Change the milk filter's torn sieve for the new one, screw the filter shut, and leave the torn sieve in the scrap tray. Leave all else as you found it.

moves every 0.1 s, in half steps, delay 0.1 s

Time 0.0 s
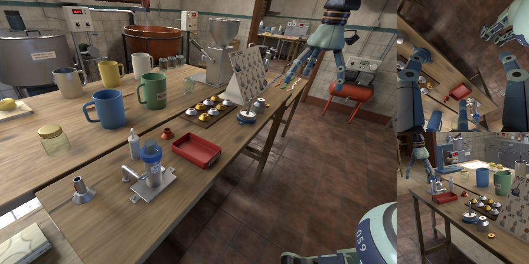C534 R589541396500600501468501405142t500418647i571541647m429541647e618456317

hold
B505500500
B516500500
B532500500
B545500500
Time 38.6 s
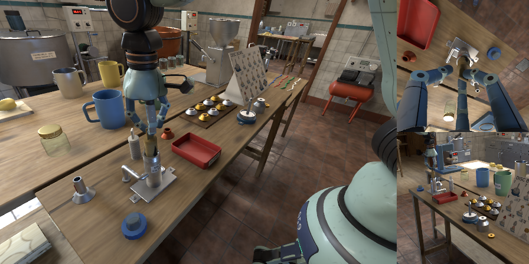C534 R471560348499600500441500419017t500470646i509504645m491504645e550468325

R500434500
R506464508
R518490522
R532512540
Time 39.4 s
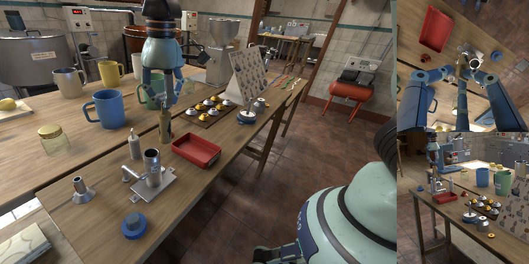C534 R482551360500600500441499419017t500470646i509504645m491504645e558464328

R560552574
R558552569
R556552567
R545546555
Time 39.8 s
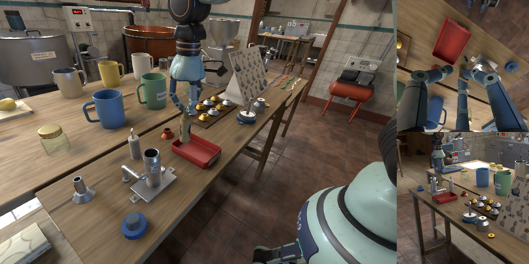C534 R495563375500600499441499419017t500470646i509504645m491504645e560464333

R533538538
R521526522
hold
R501502501
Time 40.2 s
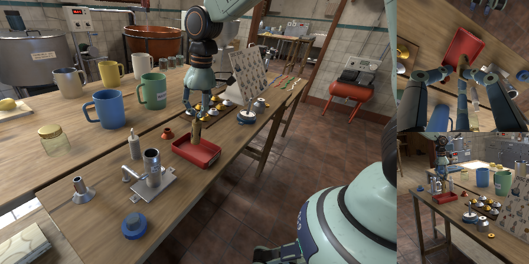C534 R502571385500600500441500419017t500470646i509504645m491504645e560465337

hold
hold
R500522500
R500544500
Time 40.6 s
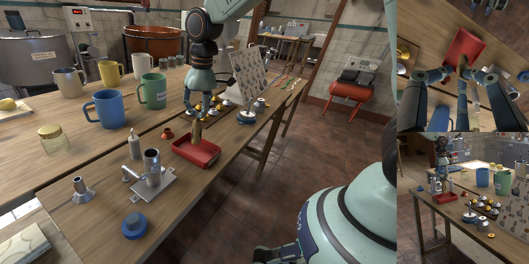C534 R502571385500600500441500419017t500470646i509504645m491504645e560465337

R500552500
R500544500
R501534499
R501524499
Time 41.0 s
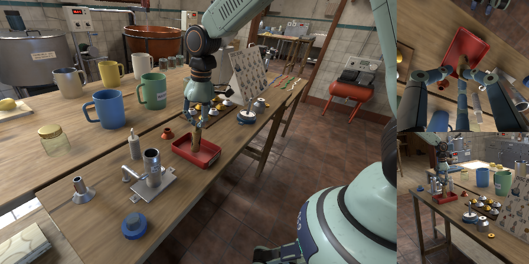C534 R502581385500600500441500419017t500470646i509504645m491504645e556468340

hold
hold
hold
Ri497500499m503500499
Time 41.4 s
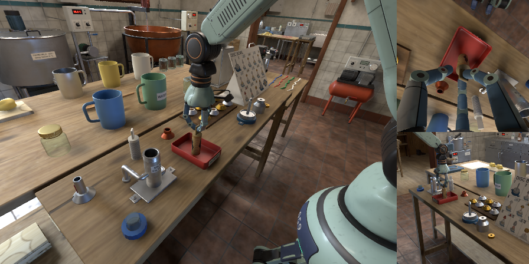C534 R503584385500600500441500419017t500470646i509504645m491504645e555469341

Ri499500500m501500500
Rt500498500i502501500m498501500
Rt500495500i504502500m496502500
R499500501i511507500m489507500
R499496501t500499500i514509501m486509501
R500476500t500505500i511508501m489508501
R500456500500496500500t500507500
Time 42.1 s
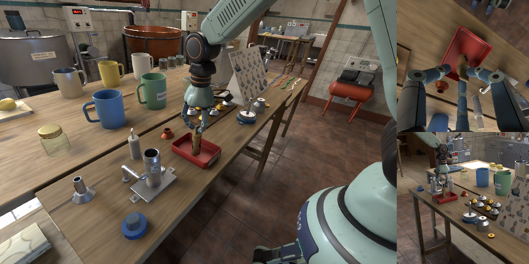C534 R502584385500600500441500419034t500466646i518509645m482509645e555469341

R496456499500484500500t500505500m498502501
R489468498500474500500
R464478495500470500500
R440486491500468500500
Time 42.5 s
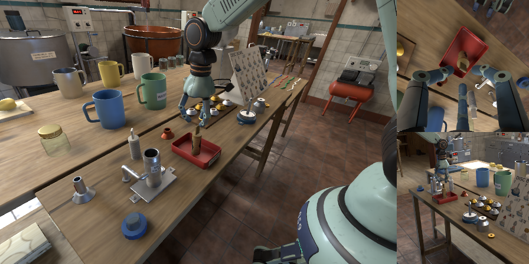C534 R501575384500600500450500413040t500472646i524514646m476514647e558467338

R417492487500468500500
R403494485500466500500
R397498482500466500500
R397500482499468501500
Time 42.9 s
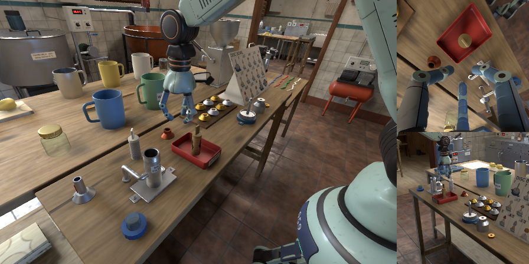C534 R485573382500600500473501404040t500472646i524514646m476514647e549472340

R399502484499470501500
R400504485499468501500
R410506486500468503500
R422508488500470503500
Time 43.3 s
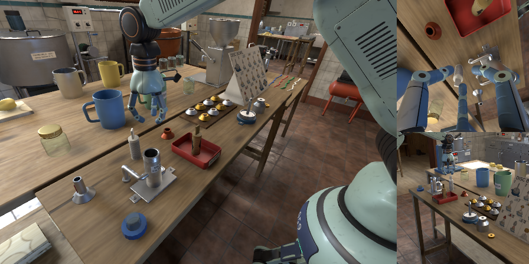C534 R463573378501600500497500400040t500472646i524514646m476514647e536484341

R444510490501478501500
R466512493500486500500
R484506499499492501500
R496502502
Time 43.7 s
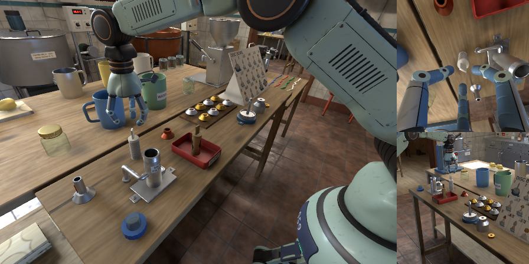C534 R450575376501600500514500401040t500472646i524514646m476514647e527495342

hold
hold
R497514500500496500500
R494530500500490500500
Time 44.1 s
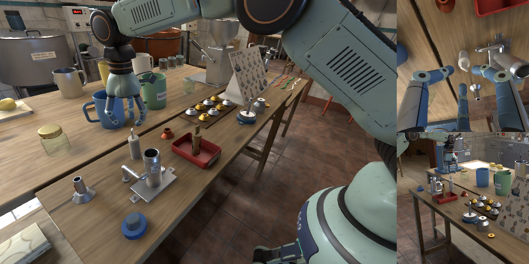C534 R449575376500600500516500401040t500472646i524514646m476514647e527496342

R494536500500486500500
R499534501500486500500
R500530500500488500500
R500522500500488500500
